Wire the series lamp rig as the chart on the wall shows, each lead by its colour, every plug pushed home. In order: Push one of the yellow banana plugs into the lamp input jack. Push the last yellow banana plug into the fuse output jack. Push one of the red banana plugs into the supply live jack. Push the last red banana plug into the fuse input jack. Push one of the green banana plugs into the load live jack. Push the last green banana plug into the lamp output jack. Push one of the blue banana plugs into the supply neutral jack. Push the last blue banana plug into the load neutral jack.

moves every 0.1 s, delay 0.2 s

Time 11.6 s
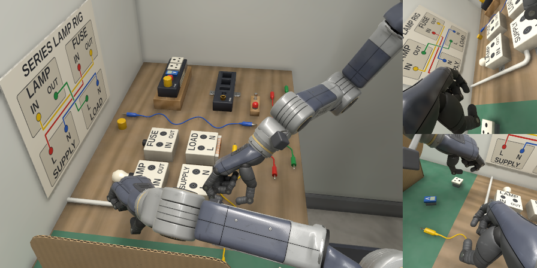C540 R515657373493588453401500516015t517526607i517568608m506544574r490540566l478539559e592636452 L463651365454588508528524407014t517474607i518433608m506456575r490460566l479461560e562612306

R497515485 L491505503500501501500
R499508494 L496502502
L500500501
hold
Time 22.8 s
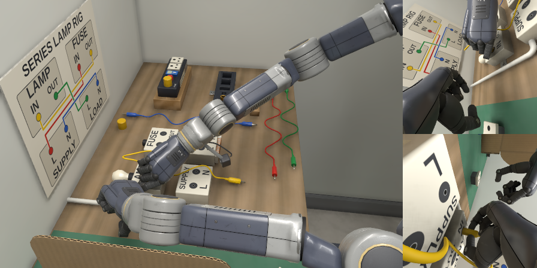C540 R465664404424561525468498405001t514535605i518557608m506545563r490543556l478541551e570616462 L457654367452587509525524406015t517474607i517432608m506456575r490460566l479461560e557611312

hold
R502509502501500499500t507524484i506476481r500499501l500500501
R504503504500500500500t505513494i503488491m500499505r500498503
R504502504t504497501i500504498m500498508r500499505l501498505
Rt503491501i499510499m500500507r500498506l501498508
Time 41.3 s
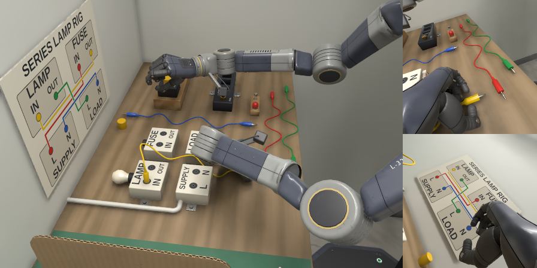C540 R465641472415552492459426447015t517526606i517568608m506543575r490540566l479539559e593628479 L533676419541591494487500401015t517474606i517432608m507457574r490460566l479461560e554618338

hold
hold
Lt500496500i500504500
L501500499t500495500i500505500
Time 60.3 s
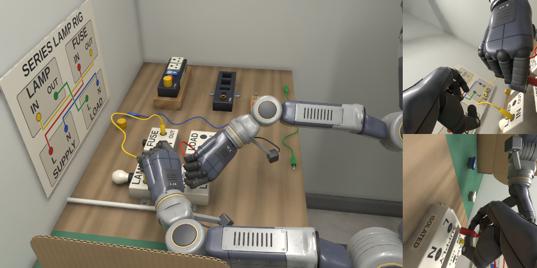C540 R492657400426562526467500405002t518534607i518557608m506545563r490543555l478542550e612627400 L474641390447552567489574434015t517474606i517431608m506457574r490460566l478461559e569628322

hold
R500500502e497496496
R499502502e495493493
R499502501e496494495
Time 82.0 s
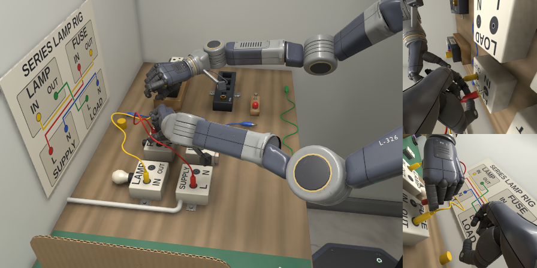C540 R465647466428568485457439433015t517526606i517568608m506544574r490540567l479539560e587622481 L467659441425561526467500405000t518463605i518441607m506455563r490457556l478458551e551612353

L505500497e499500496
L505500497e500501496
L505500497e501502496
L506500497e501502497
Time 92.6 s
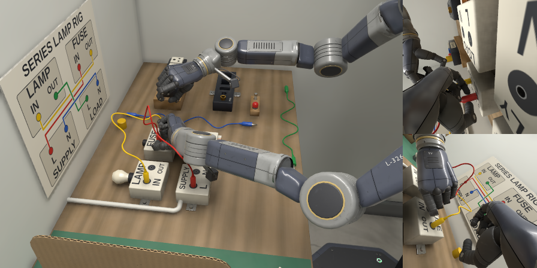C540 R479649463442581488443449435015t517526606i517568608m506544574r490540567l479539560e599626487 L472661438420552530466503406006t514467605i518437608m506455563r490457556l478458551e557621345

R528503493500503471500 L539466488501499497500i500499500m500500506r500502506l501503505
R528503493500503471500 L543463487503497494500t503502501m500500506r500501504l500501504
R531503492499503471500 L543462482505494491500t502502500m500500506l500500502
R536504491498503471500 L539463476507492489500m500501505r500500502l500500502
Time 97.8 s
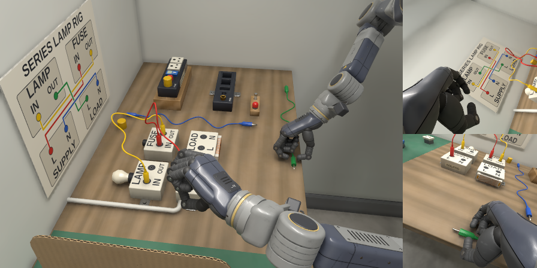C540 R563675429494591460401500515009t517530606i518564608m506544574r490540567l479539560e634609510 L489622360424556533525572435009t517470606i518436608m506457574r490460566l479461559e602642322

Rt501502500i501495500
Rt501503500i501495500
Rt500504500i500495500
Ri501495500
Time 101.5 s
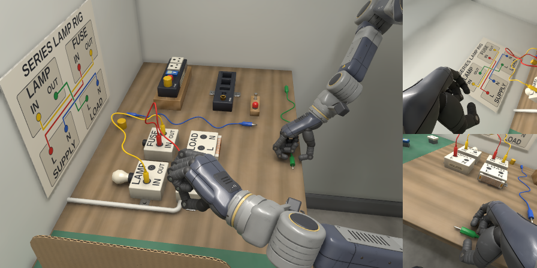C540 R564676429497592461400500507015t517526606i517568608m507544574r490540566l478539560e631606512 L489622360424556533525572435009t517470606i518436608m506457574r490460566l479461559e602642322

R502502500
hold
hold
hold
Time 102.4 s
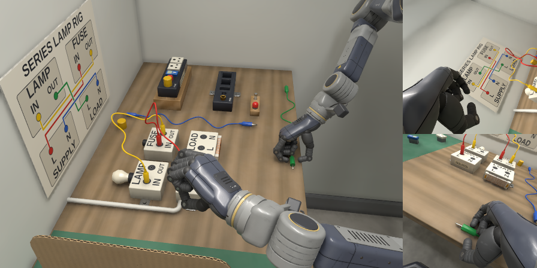C540 R564677429499592461400500503012t517528606i517565608m507544574r490540566l478539560e629605513 L489622360424556533525572435009t517470606i518436608m506457574r490460566l479461559e602642322

Rt500503500i500495500
Rt500503500i500495500
Rt500503500i500495500
Rt500502498i501497498
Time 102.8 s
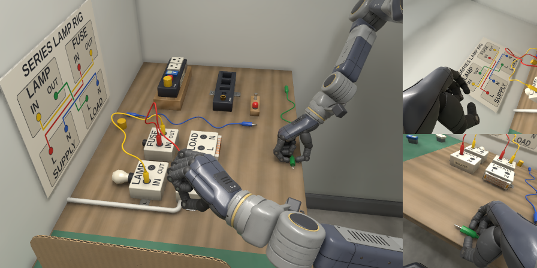C540 R563677429499592461400500503005t518531606i518559608m507544574r490540566l478539560e628605513 L489622360424556533525572435009t517470606i518436608m506457574r490460566l479461559e602642322

Rt501509495i502491494m500500498r500500497l501501498
Rt502515491i503486490m500500497
Rt501509496i502491495m500500497r500500497l501501497
Rt501505498i501494497m500500497r500500497l501500497 L501499500
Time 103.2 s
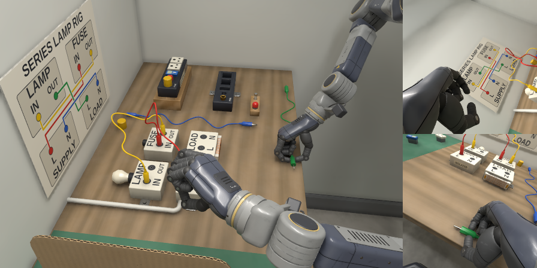C540 R563677429499592461400500503003t518532606i519557607m507544574r490540566l478539559e628605513 L489622360424556533525572435009t517470606i518436608m506457574r490460566l479461559e602642322

R501497500m500500497r500500497 Lt500504500i500496500
R501490499i500493496m500500497r500500497l500500498
R500480497500499500500m500500497r500500497l500500498
R498469489501497500500
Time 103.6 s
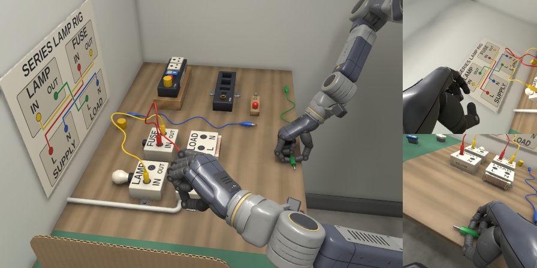C540 R563677429499592461400500503002t518534606i519557607m507544570r490540562l479540556e628605513 L489622360424556533525572435010t517471606i518435608m506457574r490460566l479461559e602642322

R496463480504495500500t500505497m500500497r500501497l500501498
R493462468510488500500e433490492
R490464459515482501500m500500497l500501498e412488480
R488470458517478503500e413485468
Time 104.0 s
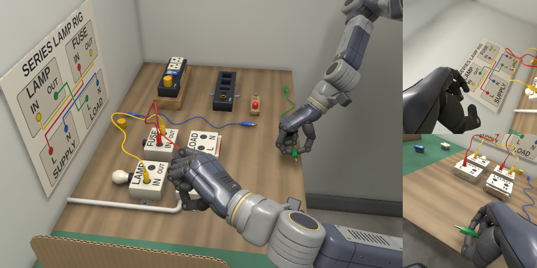C540 R562665425500593464400500499002t518534606i518557607m507544566r490540559l479540553e620601514 L489622360423556533525572435015t517474606i518432608m506457574r490460566l479461559e602642322

R487476462517477505500m500501498r500501499l500501498e424478462
R485480464517477507500
R483482465516477508500
R480484467515477509500r499501499
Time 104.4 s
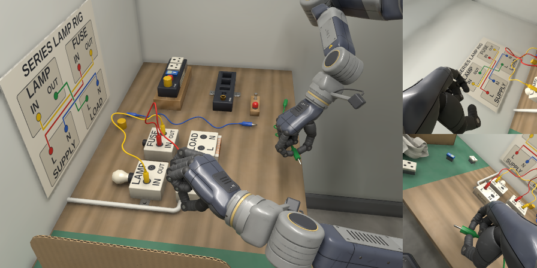C540 R556652409504599488405500469002t518534606i518557607m507544563r490541557l478541552e584593503 L488622360424556532525572435015t517474606i518432608m506457574r490460566l479461559e602642322

R476485472514477510500e468468464
R471488484513477512500t501507496i502491495e480465476
R467491496512477513500t501509495i502490494r500501500e492470493
R467495509511477514500t501510494i503488493e502476507
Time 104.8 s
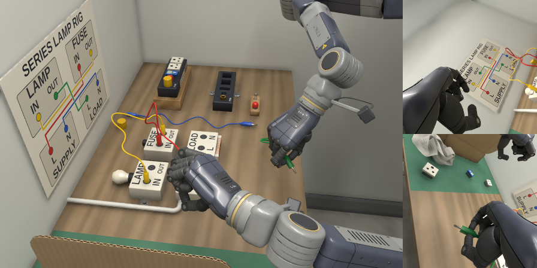C540 R545645395489598513424500435002t518534606i518557607m507545563r490542556l478542551e562577482 L489622360423556533525572435015t517474606i518432608m506457574r490460566l479461559e603642322

R469498518510477515500t501512493i503487491e508480515
R471501524509477516500t501514492i503485490e513484522
R472502527507477516500e517487525 L502500503
R474503529506478517500t502516492i504482490e520494527 L504503513
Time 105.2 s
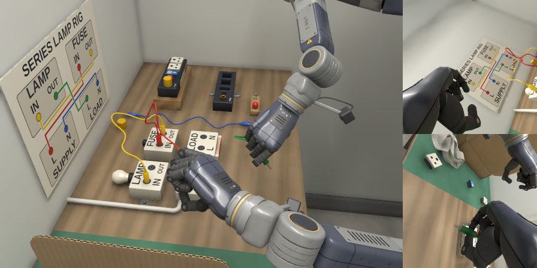C540 R529643400462590521451500413001t518534605i519557607m507545563r490543556l478542551e564568487 L489622360424556533525572435015t517474606i518432608m506457574r490460566l479461559e603641322

R475504531505478518500t502516491 L507505526500500501500
R476505531503477518500 L511508539
R474506533501477518500 L514511548500499502500
R471508536500477517500 L515512555501499502500
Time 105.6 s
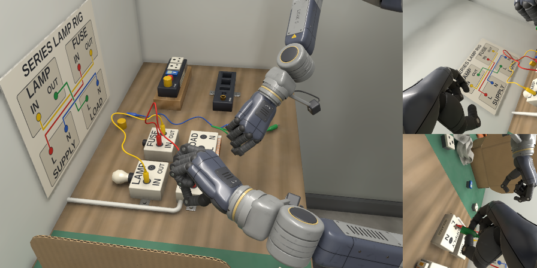C540 R516644412434575511483500401001t518534606i519556608m507545563r490543556l478542550e575568500 L490624367423555533524572435015t517474606i518432608m506457574r490460566l479461559e606643327

R469511539499479516500 L515513557501499502500
R470518536499485511500 L514512552501499502500
R476523528499492506500t502514492i503485490 L513510543501499501500
R487523513t501510495i502488493m500501499r500500499 L510507532
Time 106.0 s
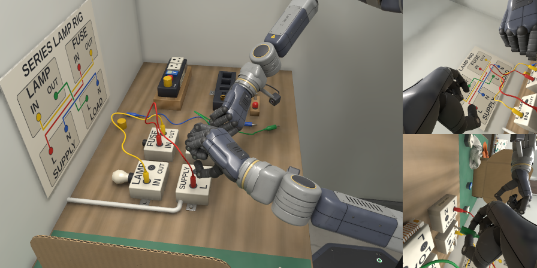C540 R504646426419558490512500401001t518534606i519556608m507545563r490543556l478542550e585578508 L496629388422553532523573436015t517474606i518432608m506457574r490460566l479461559e611644335

R496521503t501507497i502491495 L507505522
R501511498i500490494 L504502510501500501500
R501502498500500500500t501509496i497491495
R501499499t502509496i500490495m500499501 L501499499500500500500
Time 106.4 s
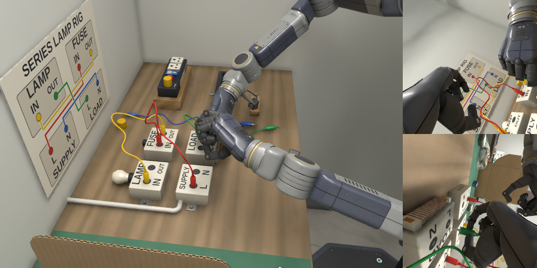C540 R497657433417553483519500402002t517534606i522556608m507546562r490543556l478542550e588591506 L500633404421552532523574437015t517474606i518432608m506457574r490460566l479461559e612645337

hold
hold
hold
hold
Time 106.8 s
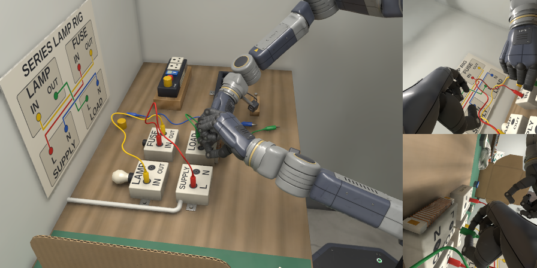C540 R497657433417553483520500402002t517534607i518556608m507545563r490543555l478542550e588591506 L500632404421552532523574437015t517474606i518432608m506457574r490460566l479461559e612645337

R501500499
R501501498
R500500498
R500497499
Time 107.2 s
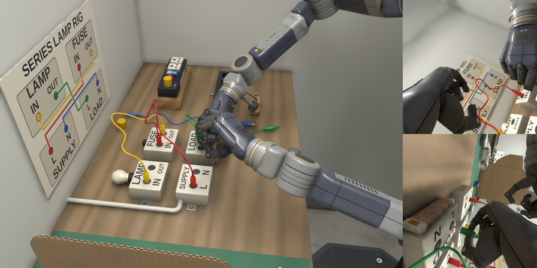C540 R497658433417553483519500402002t517534607i518556608m507545563r490543555l478542550e588591506 L500632404421552532523574437015t517474606i518432608m506457574r490460566l479461559e612645337

R500498499
R501501498
R501502498
R500502499
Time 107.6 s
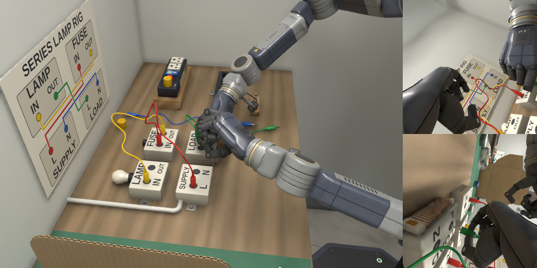C540 R497658433417554483519500402002t517534607i518556608m507545563r490543555l478542550e587591506 L500632404421552532523574437015t517474606i518432608m506457574r490460566l479461559e612645337

R500502499
R501502499
R502502500500499500500
R502502500
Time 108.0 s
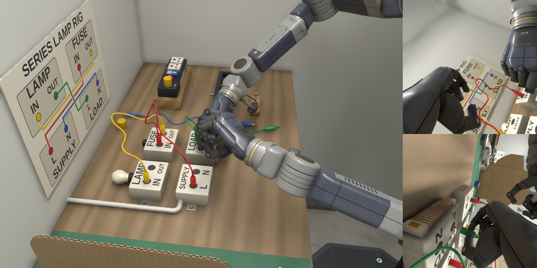C540 R497659432417553483519500402002t517534607i518556608m507545563r490543555l478542550e587592506 L500632404421552532523574437015t517474606i518432608m506457574r490460566l479461559e612645337

R503502499
R504500499
R505500500
R504501500t502511494i502489494
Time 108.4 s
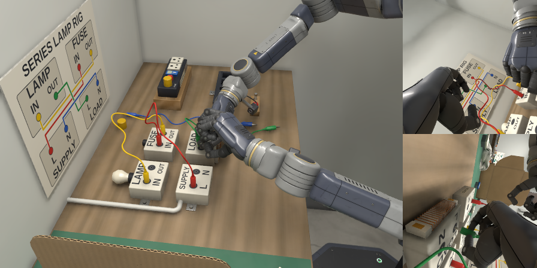C540 R497660432417553483520499402002t517534607i518556608m507545563r490543555l478542550e587593506 L500632404421552532523574437015t517474606i518432608m506457574r490460566l479461559e612645337

R503501500t502510495
Rt502512494i502488493
Rt503514493i503486492
Rt503516491i502484490
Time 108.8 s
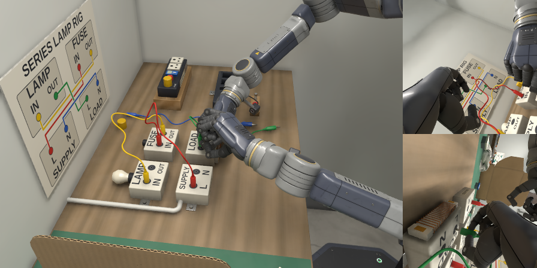C540 R499660433417553483520499402002t516534607i518556608m507545563r490543555l478542550e588593506 L500632404421552532523574437015t517474606i518432608m506457574r490460566l479461559e612644337

Rt503517490i498482488
Rt504516491i502483489
Rt503511494i502488492m500501499
Rt503511495i502488493
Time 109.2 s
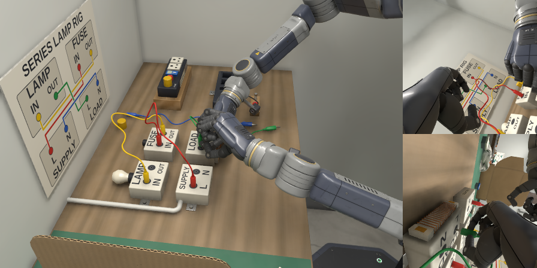C540 R499660433417554483520499402001t516534606i519556609m507545563r490543555l478542550e589593506 L500632404421552532523574437015t517474606i518432608m506457574r490460566l479461559e612645337

R501502500t503513493i503486491
R502505501t503514493
R502507501t504515492i504484490m500499501
R501508501t504518489i504482487
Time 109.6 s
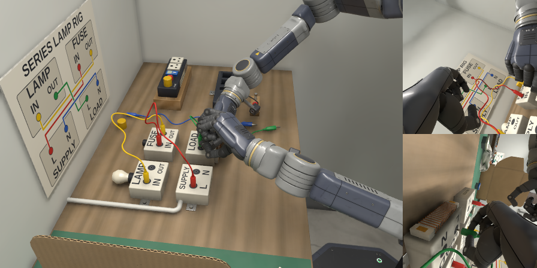C540 R499660433417553483520499402002t515534606i518556609m507546562r490543555l478542550e589593506 L500632404421552532523574437015t517474606i518432608m506457574r490460566l479461559e612644337

R500507500t505521487i505479485
R500509500t505523486i505477483
R500510501t506525483i506475480
R501511501t508527481i507473478
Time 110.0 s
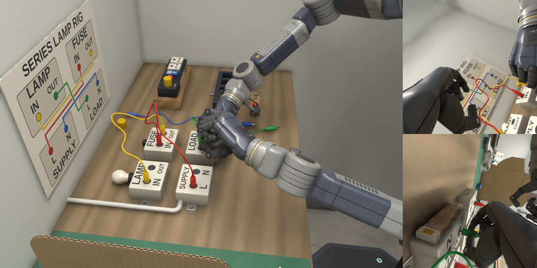C540 R499662433417553482520499402001t514535606i518556609m507545563r490543555l478542550e589595506 L500632404420552532523574437015t517474606i518432608m506457574r490460566l479461559e612644337

R500511500t508527481
R500512500
R501513500i507473478
hold
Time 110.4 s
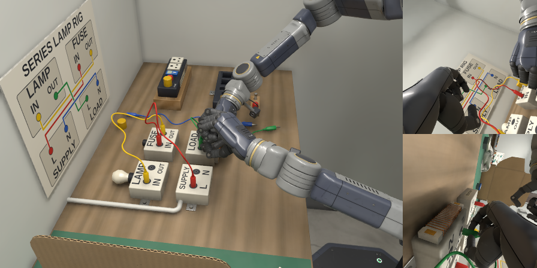C540 R499663433417553482520499402001t513535605i518557609m507545563r490543555l478542550e589596505 L500632404420552532523574437015t517474606i518432608m506457574r490460566l479461559e612644337

R501510499
R501511499
hold
hold
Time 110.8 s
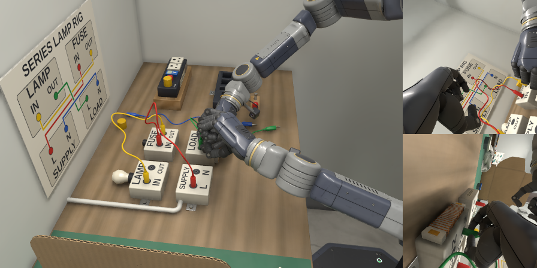C540 R499664433417553482520498402001t513535605i518557609m507545563r490543555l478542550e589597505 L500632404420552532523574437015t517474606i518432608m506457574r490460566l479461559e612644337

R501505500t508526482 L490494498
R501500500500500500500t507519489i505480485m500500502r500499502l500499501 L480488496
R501499500t504504497i501497495m500498507r500499504l501499503 L470482494
Rt503493502i499510499m500499507r500498508l501497507 L463480493
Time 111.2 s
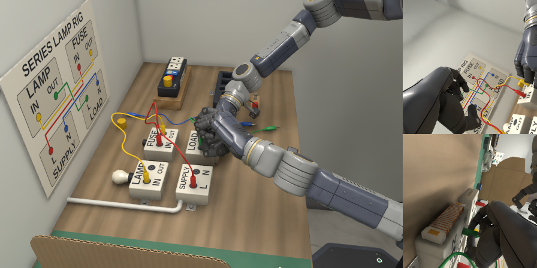C540 R499663433418554482520498402001t514535606i518557609m507545563r490543556l478542550e589596505 L496630404421552532523574437015t517474606i518432608m506457574r490460566l479461559e606644333

Rt503490501i499512499m499500506r500499505l501498507 L454486493
Rt502488502i498511500m500500502 L451496493501500500500e442473470
R502497499t501494500i500505500m500500505r500500502l500500503 L463503494
R504496500t500499500i500501500m500500504 L479506494e471478477
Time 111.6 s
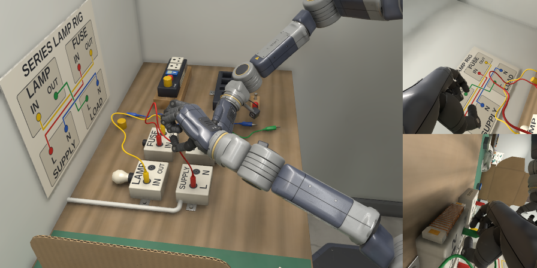C540 R499664433417553482520498402015t517526607i517568608m506544571r490541562l479539558e590597506 L477625401421552533523574437015t517474606i518432608m506457574r490460566l479461559e583636323

R505495501500500500500i500499500r500500502 L488507496e482484486
R506495501r500500502 L489507497499499500500e493497505
R505496501i500499500 L488508497e502508521
R504497501r500499501 L490509499e503510523
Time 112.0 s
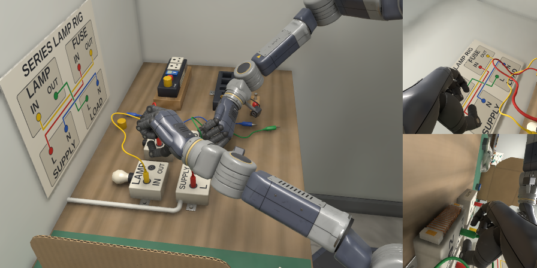C540 R501662434417553482520498402016t517525607i517569608m506544574r490541565l478539559e591595507 L468628399420552532523574437015t517474606i518432608m506457574r490460566l479461559e574630318

R504496500 L489508498e499505517
R510492503500500498500 L485511497e496503519
R521485508501500494500 L479519495e494503529
R528484512503499488500 L478523496
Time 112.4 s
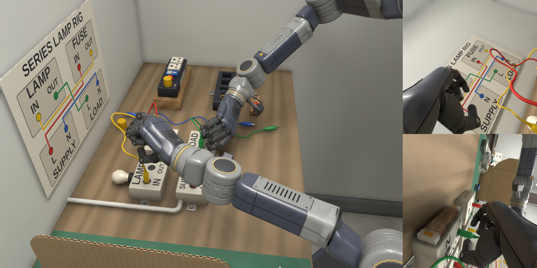C540 R502661434418554482520498402016t517525607i517568608m506544574r490540566l479539559e592594508 L463631399421552531524574437015t517474606i518432608m506457574r490460566l479461559e575633324

R526491515504499480500 L483520497
R521497515505499474500 L489512497
R517500514506500472500 L495506498500500500500
R515500514506500472500
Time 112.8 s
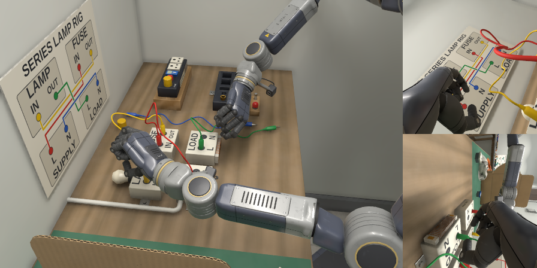C540 R513657440432572484521498402016t517525607i517568608m506544574r490540566l479539559e591576512 L455640398421552532524574437015t517474606i518432608m506457574r490460566l479461559e572633335

R516500514506499473500e477474477
R516501514507499473500e483491483 L502498499
R516503515507500472500e484501485
R516503515507500472500e485511488
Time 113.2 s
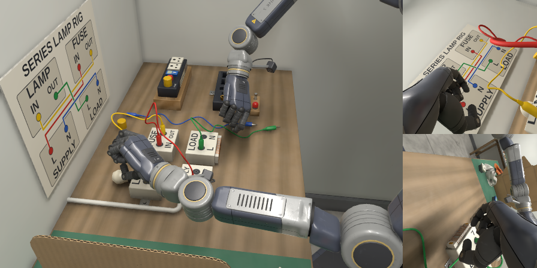C540 R521658447467594491521498402016t517525607i517568608m506544574r490540566l479539559e579556502 L454641397421552532524574437015t517474606i518432608m506457574r490460566l479461559e571632337

R516503514507499472500e485520489
R517504513507499473500e486527490
R517504513507499473500e487534490
R519506515506499473500e489537488
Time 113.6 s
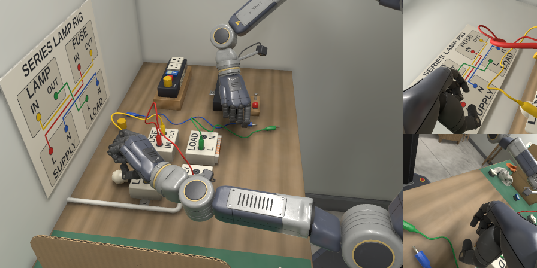C540 R529659454508600501521499402016t517525607i517568608m506544574r490540566l479539559e573560497 L454641397421552532524574437015t517474606i518432608m506457574r490460566l479461559e571633336

R522509517506499475500e491538488
R522512515505499481500e496534492
R518515510503500490500e501527498
R512513504e504518502
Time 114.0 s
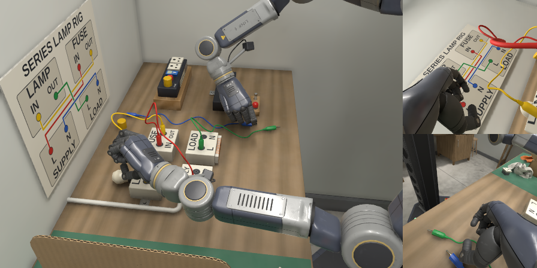C540 R539663461544589509522499402016t517525607i517568608m506544574r490540566l479539559e569574494 L454641397421552532524574437015t517474606i518432608m506457574r490460566l479461559e571633336

R506506501
hold
R501500499
hold
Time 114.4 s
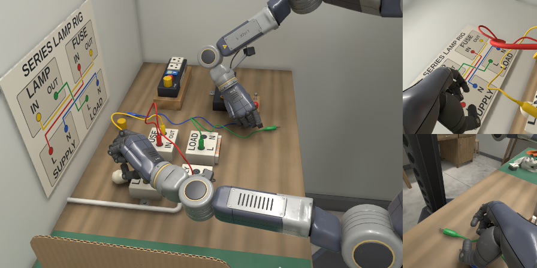C540 R543667463549587511522500402016t517525607i517568608m506544574r490540566l479539559e571582494 L454641397421552532524574437015t517474606i518432608m506457574r490460566l479461559e571633336

hold
R510503501
R520507502
R524513503e514509513
R523517504501499500500e515515511
R516517502
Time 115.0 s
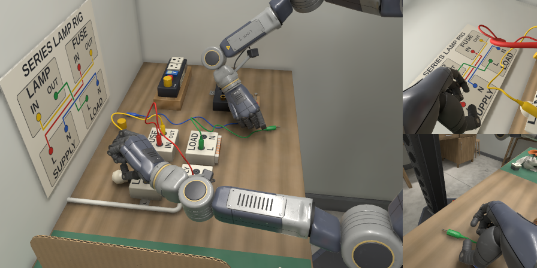C540 R548669464549587511522500403016t517525607i517568608m506544574r490540566l479539559e575583498 L454641397421552532524574437015t517474606i518432608m506457574r490460566l479461559e571632336

R507514500500500500500
R503508500
hold
hold
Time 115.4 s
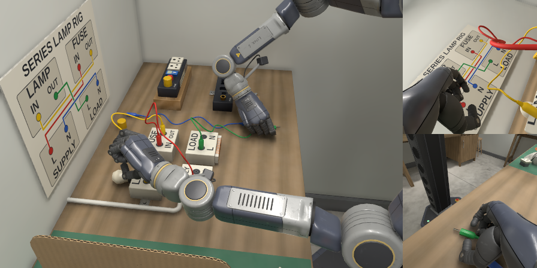C540 R554676465549586512523500403016t517525607i517568608m506544574r490540566l479539559e577587500 L454641398421552532524574437015t517474606i518432608m506457574r490460566l479461559e571633336

hold
hold
Rt500504499i500496500
R500500499t500505499i500495500
R500502499
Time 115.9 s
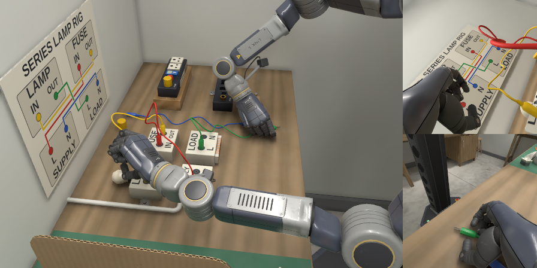C540 R554677465549586511523500403015t517525607i517568608m506544574r490540566l479539559e577587500 L454641397421552532524574437015t517474606i518432608m506457574r490460566l479461559e571633336

Ri500495500
R501500499i501495500
Rt500501500i501495500
Rt500503500i501495500
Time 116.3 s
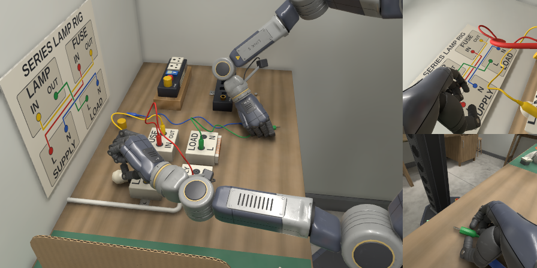C540 R554677465549586511523500403007t517530606i518562608m506544574r490540566l479539559e577588499 L454641397421552532524574437015t517474606i518432608m506457574r490460566l479461559e571633336

Rt500504500i500495500
Rt500503500i500495500
Rt501505497i501494496m500500499r500500499l500500499
Rt502512494i503488492m500500497r500500497l501500498
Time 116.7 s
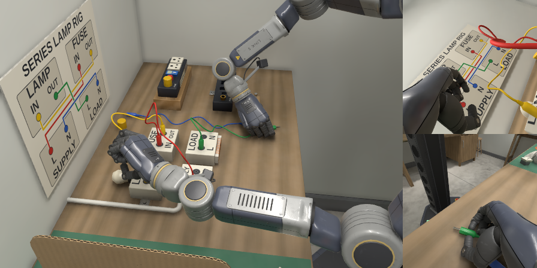C540 R554677465549586511523500403003t517532606i518558609m506544574r490540566l479539559e577588499 L454641397421552532524574437015t517474606i518432608m506457574r490460566l479461559e571633336

R501498499t503518490i504484488l501500497
R501490499t502516491m500500497r500500497
R500481498t502519490i500483489m500500497r500500497l501500497
R497472490500500501500m500500497
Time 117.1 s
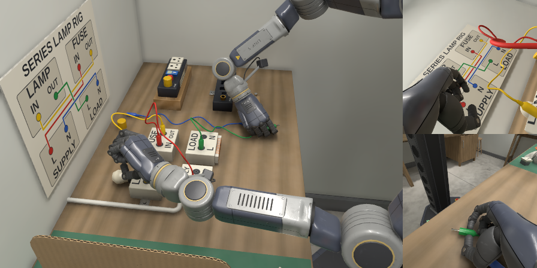C540 R554677464549586512523500403002t517534606i521557608m506544572r490540563l479539557e577588499 L454641397421552532524574437015t517474606i518432608m506457574r490460566l479461559e571633336

R494465479499500503500m500500497r500500497l500501498
R489463466498500509500m500500497r500500497l500500498
R484464456496501516500
R476468453495501522500t503518489m500500497r500501498l500501498
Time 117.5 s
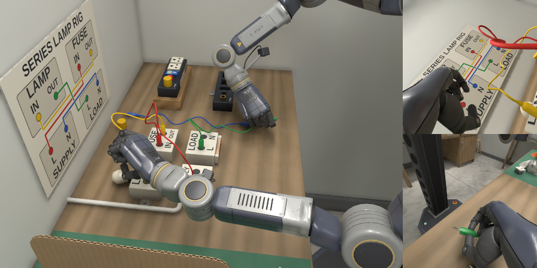C540 R551664458545588511523500403001t517534606i519557608m506544568r490540560l479540554e578580502 L454641398421552532524574437015t517474606i518432608m506457574r490460566l479461559e571633336

R467473456494501526500
R459478461493501528500m500500497
R454482465493501528500m500501498r499501499l500501499
R450486469493500528500
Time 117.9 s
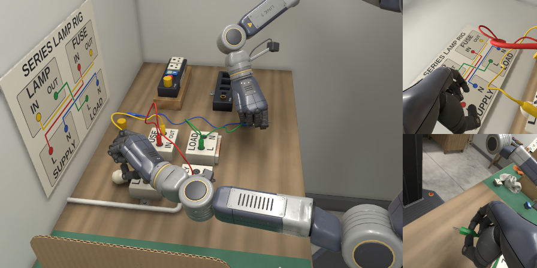C540 R538652439513599504522501402001t517534606i519557608m506544565r490541558l479540552e578570503 L454641397421552532524574437015t517474606i518432608m506457574r490460566l479461559e571633336

R447489472493500529500
R445493476494501529500r500501499l500501499
R444496480494501529500
R442499484494501529500
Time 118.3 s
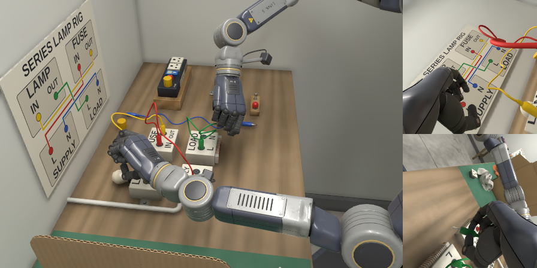C540 R514646425472596494521500402001t517534606i519557608m506545563r490541557l478541551e576571501 L454641397421552532524574437015t517474606i518432608m506457574r490460566l479461559e571633336

R440503486494501528500
R439506487495501526500
R441510489496501522500
R451517492498500515500
